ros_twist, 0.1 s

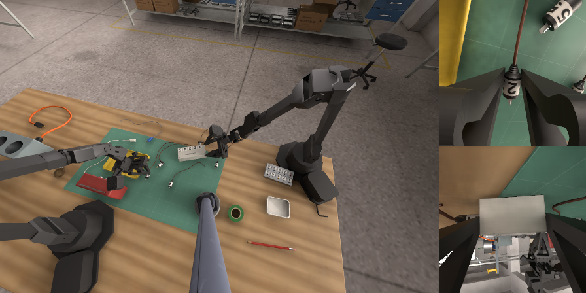R 243 -58 29, 14 82 -55, -99 17 0, 55. L 207 220 29, -18 -27 -95, -25 -92 31, 14. Camera -97 -20 649, 47 -15 -87, -31 -95 0

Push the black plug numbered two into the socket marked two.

right_twist: {linear: {x: 0.000, y: 0.000, z: 0.000}, angular: {x: 0.00, y: 0.00, z: 0.00}}
right_gripper: {position: 0.045}
left_twist: {linear: {x: 0.064, y: -0.151, z: 0.062}, angular: {x: 0.55, y: -0.15, z: -0.15}}
left_gripper: {position: 0.004}
